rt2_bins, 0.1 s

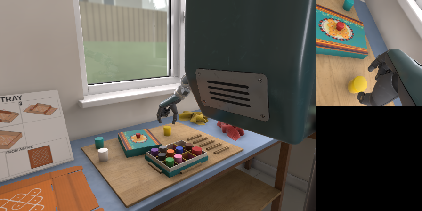R 627 -258 82, 1 2 -100, 71 70 2, 32, tips 15 14 125, 15 79 125, 6 43 74, -10 40 66, -21 39 60. Base. Camera -124 330 422, 78 -56 -26, -58 -81 -1

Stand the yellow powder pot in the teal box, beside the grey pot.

0 128 128 125 128 128 128 169 128 128 128 128 128 128 128 128 128 128 128 128 128 128 128 128 128 128
